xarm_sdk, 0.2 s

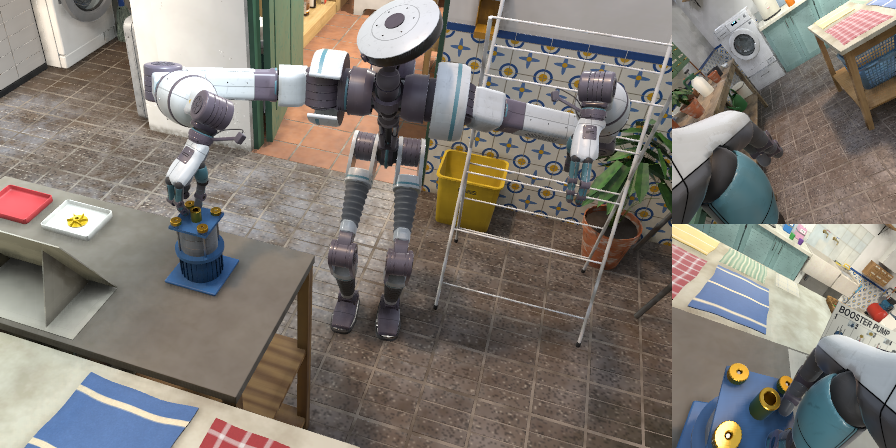R 681 -437 209, 0 0 -100, 86 -50 0, 9, tips 23 36 153, 24 77 154, 8 54 93. L 416 528 258, 0 0 -100, -100 0 0, 119, tips 21 14 152, 30 -130 154, 6 -130 154. Base. Camera 1956 127 1253, -77 -11 -63, -17 98 4
right.set_servo_cartesian([680.6, -437.0, 209.1, -179.9, 0.1, 59.8])
right.set_gripper_position(67)
right.move_thumb(23.2, 35.9, 153.5)
right.move_index(23.6, 77.0, 154.1)
right.move_middle(8.4, 54.5, 93.0)
left.set_servo_cartesian([415.8, 527.9, 257.6, 180.0, 0.0, -90.0])
left.set_gripper_position(850)
left.move_thumb(21.4, 13.6, 151.9)
left.move_index(29.9, -129.6, 153.6)
left.move_middle(5.8, -130.1, 154.5)
base.move(0.0, 0.0, 0.0)

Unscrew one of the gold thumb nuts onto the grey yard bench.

right.set_servo_cartesian([667.8, -460.0, 209.1, -180.1, 0.0, 59.8])
right.set_gripper_position(63)
right.move_thumb(20.9, 37.9, 153.3)
right.move_index(23.6, 79.0, 155.1)
right.move_middle(8.3, 54.1, 93.0)
left.set_servo_cartesian([415.8, 527.3, 258.3, 180.0, 0.0, -90.0])
base.move(0.1, 0.0, 0.0)
